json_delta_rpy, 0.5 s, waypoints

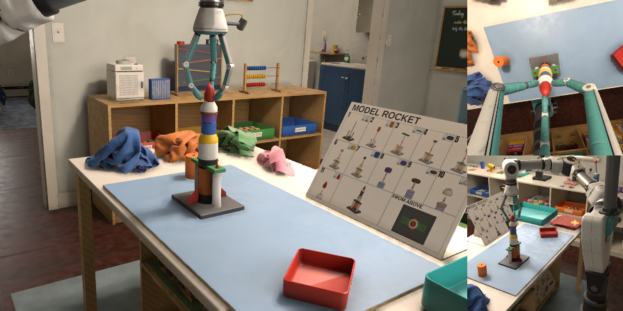R 567 -139 296, 0 0 -100, -65 -76 0, 32, tips 0 -22 199, 19 11 199, -20 11 199. Camera -2 -1073 456, 55 79 -27, 83 -56 4

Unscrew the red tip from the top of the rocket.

{"arm": {"position": {"x": 0.7, "y": -0.1, "z": 0.7}, "rotation": {"roll": 0.0, "pitch": 0.1, "yaw": -73.8}, "thumb": {"thumb_x": 0.0, "thumb_y": 0.1, "thumb_z": 0.0}, "index": {"index_x": -0.5, "index_y": 0.6, "index_z": -0.1}, "middle": {"middle_x": -0.1, "middle_y": 0.0, "middle_z": -0.1}}}
